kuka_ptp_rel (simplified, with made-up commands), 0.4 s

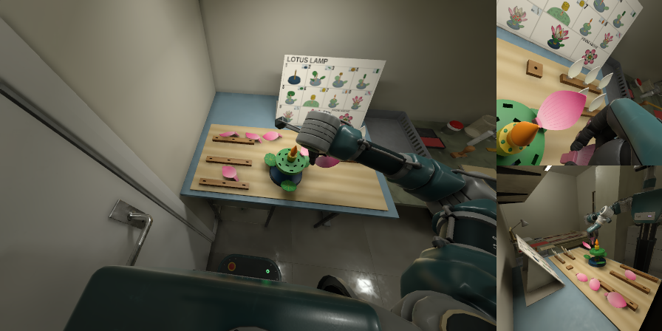R joints 63 49 -70 128 40 -116 93, 456 -181 163, -11 -13 -99, 84 -54 -2, 4, tips 16 32 124, 17 57 125, 6 45 63, -10 43 56, -22 42 51. Torso joints 731. Base. Head 7 58. Camera 122 3 618, 53 6 -85, 11 -99 0

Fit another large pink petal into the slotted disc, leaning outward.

PTP_REL {A1 12.72, A2 -5.75, A3 -16.53, A4 -3.55, A5 6.50, A6 2.01, A7 5.72}
GRIP(0.0)
